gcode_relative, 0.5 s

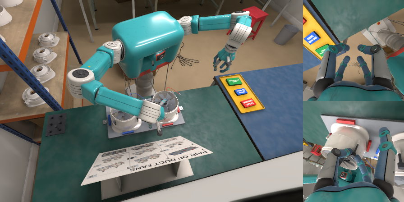R 481 -241 111, -22 44 -87, -91 -42 2, 11, tips 0 -13 123, 76 0 122, 0 11 123, -76 0 122. L 452 195 179, 0 -1 -100, -6 -100 1, 31, tips 0 22 123, 22 0 123, 0 -22 123, -22 0 123. Base. Camera 724 -495 764, -41 35 -84, 56 83 6

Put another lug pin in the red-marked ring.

T1 G91 G1 X10.5 Y5.0 Z19.8 A0.0 B0.0 C0.0 S21.4
T1 M100 (thumb) 0.0 -3.7 -0.3
T1 M100 (index) 15.0 0.0 -9.4
T1 M100 (middle) 0.0 4.4 0.2
T1 M100 (ring) -15.8 0.0 -9.4
T2 G91 G1 X0.0 Y0.0 Z0.0 A0.0 B0.0 C0.0 S31.1
